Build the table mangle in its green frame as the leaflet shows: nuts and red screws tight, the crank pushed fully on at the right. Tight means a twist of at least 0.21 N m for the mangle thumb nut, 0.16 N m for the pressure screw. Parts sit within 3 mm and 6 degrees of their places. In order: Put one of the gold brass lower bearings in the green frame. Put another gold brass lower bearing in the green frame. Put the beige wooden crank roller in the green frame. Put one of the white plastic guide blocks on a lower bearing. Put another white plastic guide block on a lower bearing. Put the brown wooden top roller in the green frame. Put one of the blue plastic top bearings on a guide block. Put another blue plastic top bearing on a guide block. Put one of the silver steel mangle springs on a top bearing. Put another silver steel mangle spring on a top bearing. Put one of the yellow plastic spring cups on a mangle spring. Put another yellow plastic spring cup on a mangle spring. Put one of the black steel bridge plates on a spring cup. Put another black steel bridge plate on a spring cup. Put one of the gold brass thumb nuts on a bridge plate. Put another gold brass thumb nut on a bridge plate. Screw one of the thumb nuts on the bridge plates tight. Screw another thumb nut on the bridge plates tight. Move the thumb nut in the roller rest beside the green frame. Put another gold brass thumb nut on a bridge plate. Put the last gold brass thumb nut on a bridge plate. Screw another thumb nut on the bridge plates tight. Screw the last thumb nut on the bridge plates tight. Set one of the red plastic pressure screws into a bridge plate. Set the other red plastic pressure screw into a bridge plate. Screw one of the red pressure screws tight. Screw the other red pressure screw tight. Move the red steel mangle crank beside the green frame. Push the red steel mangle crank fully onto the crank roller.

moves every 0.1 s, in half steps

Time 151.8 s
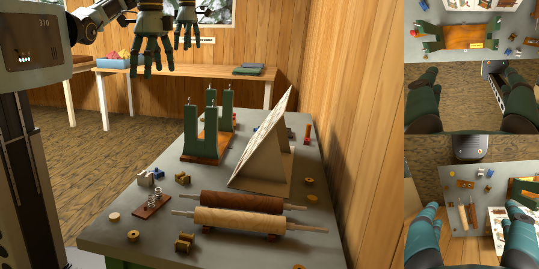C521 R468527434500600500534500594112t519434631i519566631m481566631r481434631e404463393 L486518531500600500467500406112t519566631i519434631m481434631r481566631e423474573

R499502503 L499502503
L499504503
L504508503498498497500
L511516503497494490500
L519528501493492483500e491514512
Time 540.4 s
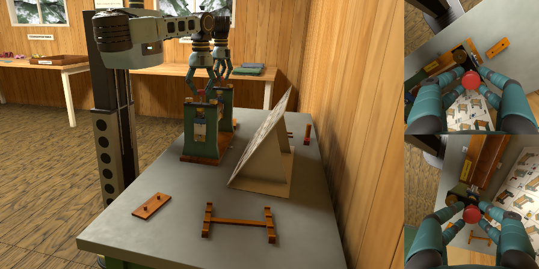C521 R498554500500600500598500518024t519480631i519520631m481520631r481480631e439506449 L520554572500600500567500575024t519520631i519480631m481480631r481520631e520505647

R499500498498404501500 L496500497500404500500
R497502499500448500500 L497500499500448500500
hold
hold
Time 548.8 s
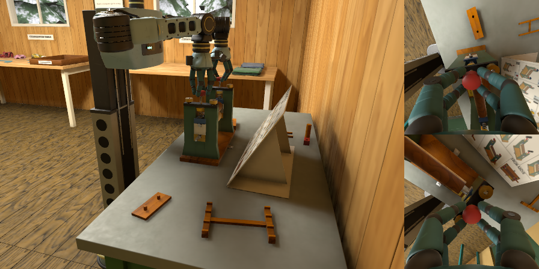C521 R498555500500600500535500406018t518484631i519518631m481518631r481484631e440506450 L520555572500600501588500452016t518516631i519484631m481483631r481517631e520506646

R496500497502508499500t500506500i500494500m500494500r500505500 L497500499500508500500t500495500i500505500m500505500r500495500
R496502497500508500500t500506500i500494500m500494500r500503500 L497500499500508500500t500495500i500506500m500502500r500495500
R497502499500516500500t500500499r500500499 L497500499500516500500t500499500i500504500r500499500
R499502498500550500500t500504498i500494498m500495498r500506498 L496500497500552500500t500496497i500509496m500509496r500491496
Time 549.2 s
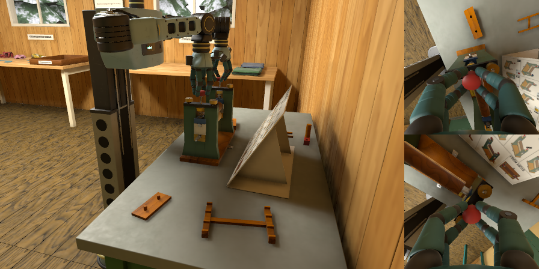C521 R498555500500600500528500404013t518485632i519514632m481515632r481485631e440506450 L520555572500600500584500446011t519514631i519486632m481485631r481516632e520506646

R496502497500590500500t500510495i500487494m500487494r500514494 L496500497500592500500t500491495i500516492m500517492r500484492e498496508
R497502499499620498500t500513495i500485493m500484492r500517493 L496500497500622500500m500516493r500484493
R497500499499632498500t500512495i500484492m500483491r500518492 L497498499500636500500t500490496i500516492m500517492r500483492
R496500497499636498500t500512495i500482491m500481491r500519491 L496498497500638500500t500490496i500518491m500519491r500481491
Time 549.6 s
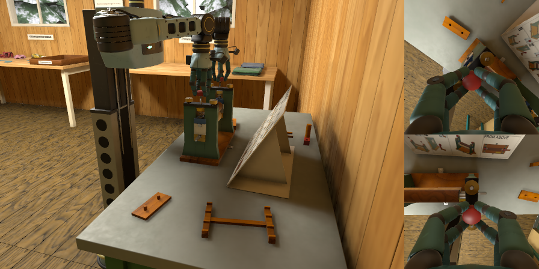C521 R498555500500600500462500407007t519489630i519512631m481513631r481488630e440506450 L520555572500600500530500405006t519512629i519489630m481488630r481514630e520506646

R496500497502638499500t499513495i500480490m500479490r500521490 L496498497500640500500t500489495i500520490m500520490r500479490
R496500497502638499500 L496498497500640500500
R497500499500638500500m500480490e507494501 L496498497500640500500
R497500499500638500500r500520490 L496498497500640500500t499490496e498494505
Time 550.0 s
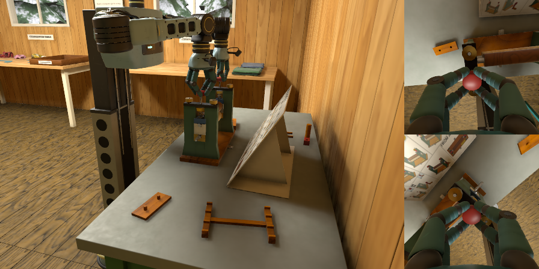C521 R498555500500600500411500454006t519490630i519512631m481512630r481488630e439507449 L520555572500600501460501408005t520511629i519489630m481488630r481512630e520506646

R497500499500638500500 L497498499500638500500
R496500497500638500500 L497498499500638500500
R497500499500630500500 L497498499501632502500
R497500499500592500500 L497498499500594500500
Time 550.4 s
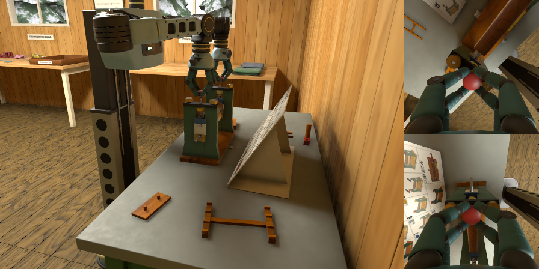C521 R498555500500600500408500540006t519490630i519512631m481512630r481488630e440507449 L520555572500600501404501473005t520510629i519489630m481489630r481513630e520505646

L496496497500552500500
Rt499510496i500483492m500482492r500517493 L496496497500518500500t498492497i500517491m500516492r500483492
R497498499500504500500t499511495i500481490m500480490r500519491 Lt498491496i500520490m500518491r500481491
Rt499512494m500479489r500519490
hold
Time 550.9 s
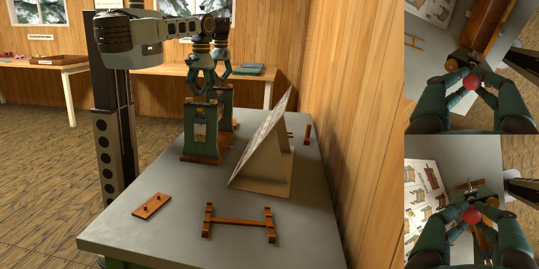C521 R498555500500600500414500551006t519489630i519512631m481512631r481489630e440507450 L520555572500600500401500486004t520509629i519489630m481489630r481513630e520506646

hold
R497498499502530499500 L496496500500522500500
R497498499502556499500 L496496500500540500500
R497498499500554500500 L497498499500538500500
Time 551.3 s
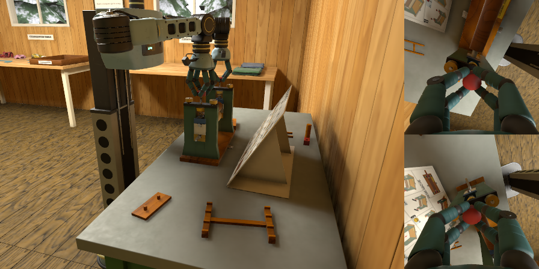C521 R498555500500600500421500562006t519489630i519512630m481512631r481489630e440507449 L520555572500600500400500495004t520509629i519489630m481489630r481513630e520506647

hold
hold
L495496498500504500500
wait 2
Rt500506497i500490495m500489495r500509496 Lt499494497i500516492m500514493r500483492
R497496499t500499500i500499500m500501500r500499500 Lt499504500i500503497m500502498r500496497
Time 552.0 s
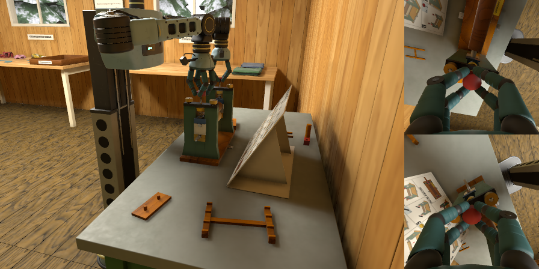C521 R498555500499600500430500571007t519489630i519512630m481513631r481489630e440507450 L520555572500600500400500505004t520509629i519489630m481490630r481513630e520506647

Rt500498500i500502500m500502500r500498500 L496494500t499516502i500488500m500487501r500511500
R497490499t500496500i500504500m500504500r500496500 L496488497t499520502i500483501m500482501r500516501
R497466499t500492500i500509500m500508500r500492500 L496468497500500500500t499519502i500482501m500480501r500518501
R497438499t499491500i500509500m500509500r500491500 L500448500502494499500t499509501i500488501m500487501r500511501
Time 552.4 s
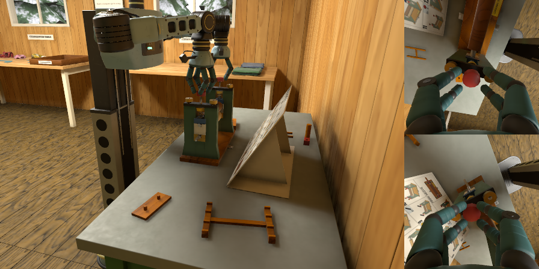C521 R498553500500600500430500572016t519484630i519516631m481517631r481484631e440506450 L520553572500600500400500505036t520527631i519475631m481475631r481525631e520505646

R496420497i500508500m500506500r500491500 L507438508502470499500t499502500i500495500m500495500r500504500
R496418497i500503500m500502500r500496500 L516442516500444500500i500499500
R495442498500500500500t500500501 L534462531500418500500i500501500m500501500
L549484546500404500500e483486547
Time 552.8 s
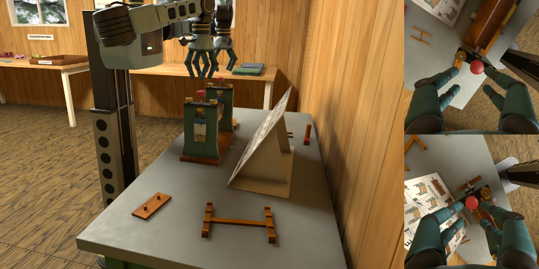C521 R498540500500600500430500572029t518477631i519523631m481523631r481477631e441502450 L522544574500600500402500479043t519529631i519470631m481470631r481529631e519501648

R497492499e505490502 L557502553500394500500
Rr500501501 L557514553502390499500
L554518550501390497500
L550522548501390497500
